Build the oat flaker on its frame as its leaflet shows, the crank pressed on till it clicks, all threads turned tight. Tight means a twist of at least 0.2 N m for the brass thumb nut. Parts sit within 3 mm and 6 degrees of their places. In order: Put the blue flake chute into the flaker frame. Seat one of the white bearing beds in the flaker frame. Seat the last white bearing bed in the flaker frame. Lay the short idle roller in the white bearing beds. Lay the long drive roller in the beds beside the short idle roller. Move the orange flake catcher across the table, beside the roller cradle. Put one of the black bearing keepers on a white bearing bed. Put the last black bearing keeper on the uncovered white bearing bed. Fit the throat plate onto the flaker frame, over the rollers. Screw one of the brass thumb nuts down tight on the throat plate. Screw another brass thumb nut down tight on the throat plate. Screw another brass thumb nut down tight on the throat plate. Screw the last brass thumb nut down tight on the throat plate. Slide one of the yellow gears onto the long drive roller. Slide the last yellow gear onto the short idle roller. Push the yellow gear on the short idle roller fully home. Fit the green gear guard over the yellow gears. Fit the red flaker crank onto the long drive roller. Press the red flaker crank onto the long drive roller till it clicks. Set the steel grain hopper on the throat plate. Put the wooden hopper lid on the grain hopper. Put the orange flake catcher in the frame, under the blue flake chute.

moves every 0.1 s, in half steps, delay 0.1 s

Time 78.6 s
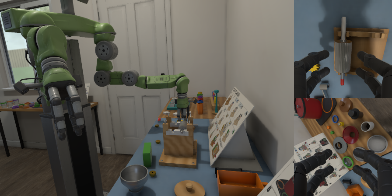C512 R454535347531581450458559569038t518473647i518527646m482527646r482473646e404533428 L552601529506599514461515409051t519534646i518466647m482466646r482534647e472528531

L501532504499500498500t500498500i500503500m500503500r500497500
L501522504t500492500i500506500m500508500r500495500
Re502498499 L499514504t500490500m500510500r500495500e501520502
Lt500495500i500506500m500505500r500495500
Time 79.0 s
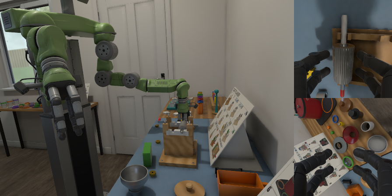C512 R454535347531581450458559569038t518473647i518527646m482527646r482473646e404533428 L552608530506599515461516409047t519531646i518468647m482469647r482532647e473531531

Lt500501500i500506500m500504500r500494500
Lt500499500i500502500m500501500r500499500
Lt500483495i500521493m500522493r500479493
Lt500468487i500541479m500541479r500459480
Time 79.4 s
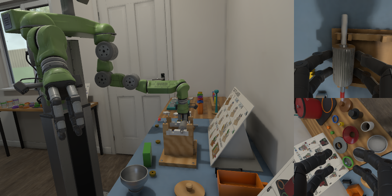C512 R454535347531581450458559569038t518473647i518527646m482527646r482473646e404533428 L552609530507599515461516409038t519528647i518474647m482474647r482527647e473533532

Lt500461479i500551467m500551467r500449468
Lt500466483i500546473m500547473r500454474
Lt500469485i500542477m500542477r500459478
Lt500472487i500539479m500540479r500462480
Lt500473488i500538481m500539481r500463482
Lm500538481r500464482
Lt500473489i500537482m500538482r500464483
Lt500474489
L498496501
Lm500537482r500465483
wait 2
L498478501
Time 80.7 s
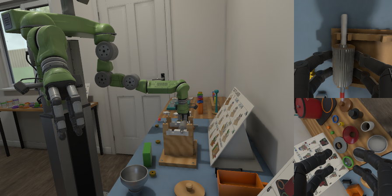C512 R454535347531581450458559569038t518473647i518527646m482527646r482473646e404533429 L552609530507599515461516409033t519524646i518475646m482476646r482525646e473533532

L498456499
L504426482494496502500
L504404462487492506500
L512394435480488511500
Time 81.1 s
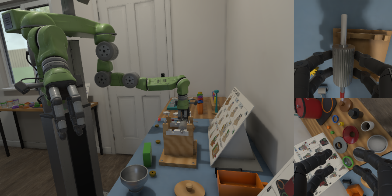C512 R455535347531581450458559569038t518473647i518527646m482527646r482473646e404533429 L552600528505599512462513408033t519524646i518475646m482476646r482525646e472530532

L512400414475484515500
L512408404473478515500
L506414405474470513500
L495420410479462506500
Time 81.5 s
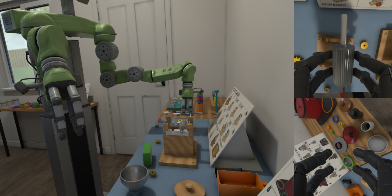C512 R455535347531581450458559569038t518473647i518527646m482527646r482473646e404533429 L554582510495600496474494403033t519524646i518475646m482476646r482525646e480521529

L482428416484454500500
L468440419486442495500
L461448423490434492500
L456454427489430490500
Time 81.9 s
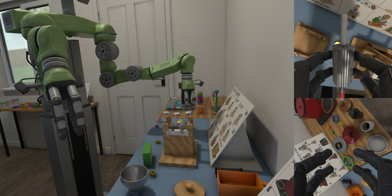C512 R454535347531581450458559569038t518473647i518527646m482527646r482473646e404533429 L551569493500599484510484402033t519524646i518475646m482476646r482525646e479520525

L454456427489426489500
L454458429487426489500
L454460429483426490500
L454460429479428489500
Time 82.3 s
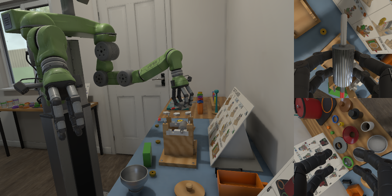C512 R454535347531581450458559569038t518473647i518527646m482527646r482473646e404533429 L542561478518596480556474421033t519524646i518475646m482475646r482524646e467526523

L453462432475430490500
L454468436474434488500i500536483r500465484
L458478441475442484500
L458506451479456475500
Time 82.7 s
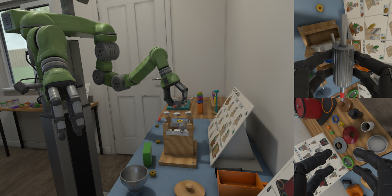C512 R454535346531581450458559569038t518473647i518527646m482527646r482473646e404533429 L534555463537590478582457462033t519524646i518475646m482475646r482524646e459533521

L462532465485470465500
L463556479493484458500
L468566488499492457500
L476568494500498467500
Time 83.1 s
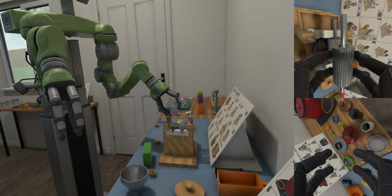C512 R454535346531581450458559569038t518473647i518527646m482527646r482473646e404533429 L527563456563575480573434482033t519524646i518475646m482475646r482524646e448544525

L487560497499500480500
L496542501
L497526503
L497508503m500536483r500466485
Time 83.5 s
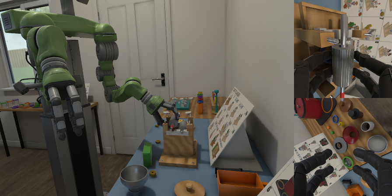C512 R454535346531581450458559569038t518473647i518527646m482527646r482473646e404533428 L526575455572567480564426482033t519524646i518475646m482475646r482524646e442551532

hold
hold
hold
hold
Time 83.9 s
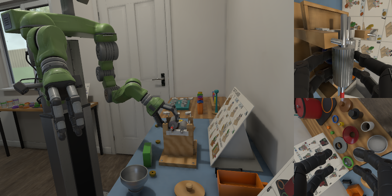C512 R454535346531581450458559569038t518473647i518527646m482527646r482473646e404533429 L525576455572567480565426482033t519524646i518475646m482475646r482524646e442551532

L499496502
L499498502
L499502504
L499504504500502500500
L497506505
